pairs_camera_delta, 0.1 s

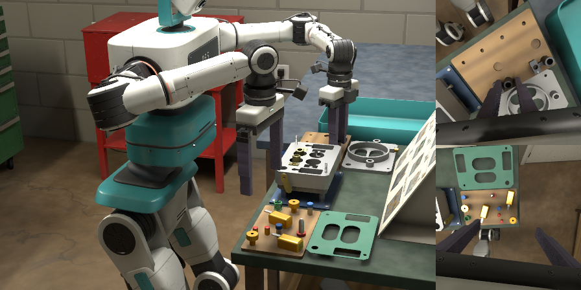R 92 66 1476, 4 92 38, -50 35 -80, 128. L 333 -11 1955, 3 93 38, 66 -30 69, 32. Base. Camera 794, -4 -92 -38

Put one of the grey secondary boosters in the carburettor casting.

R: position x=+0 y=+0 z=+0 | L: position x=+0 y=+0 z=+0 rotation rx=-0.1 ry=+0.0 rz=-0.1 grip=-32 | base forward=+0 left=+0 turn_left=+0.0
